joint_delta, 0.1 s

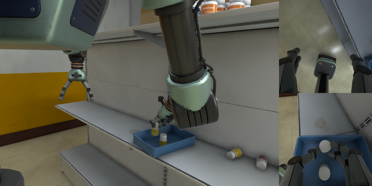R joints 16 18 73 44 -58 42, 629 -298 772, 56 33 -76, 55 -83 5, 19, tips 0 -20 145, 12 20 147, -12 12 146. L joints 76 -12 1 -6 -78 114, 677 115 887, -1 5 -100, 19 -98 -5, 126, tips 0 75 145, 12 -74 147, -12 -74 147. Torso joints 719. Camera -228 -219 1085, 98 1 -18, 2 -100 2

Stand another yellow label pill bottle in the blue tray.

R510493464518506498485t500515495i500484494m500493497 L501500498500501500500
